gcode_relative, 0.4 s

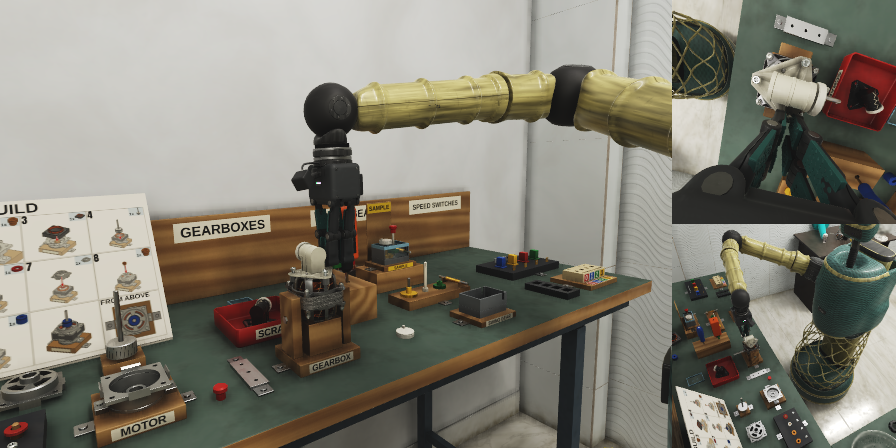R 664 -111 166, -1 0 -100, 98 -20 -1, 8. Base. Camera 156 366 315, 72 -68 -14, -69 -72 -3

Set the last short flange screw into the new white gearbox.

G91 G1 X-0.3 Y2.5 Z-1.0 A0.0 B0.0 C0.0 S0.0
